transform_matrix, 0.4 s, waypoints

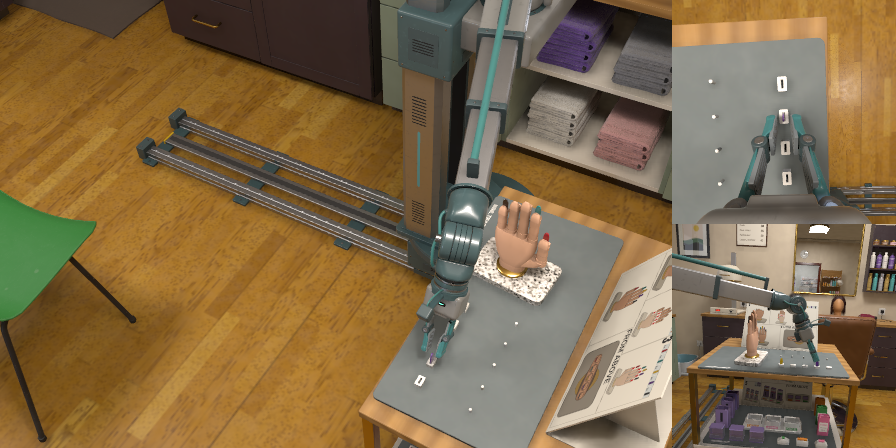R 278 -839 837, 1 -41 -91, -100 -1 0, 17. Base. Camera 652 -1618 2165, -40 53 -75, 84 53 -7
matrix: 0.004 -1.000 0.006 0.278 -0.910 -0.006 -0.414 -0.839 0.414 -0.004 -0.910 0.837; gripper: 0.017
base: 0.000 0.000 0.000

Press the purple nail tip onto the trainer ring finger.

matrix: 0.017 -1.000 0.011 0.278 -0.908 -0.020 -0.419 -0.848 0.419 -0.003 -0.908 0.825
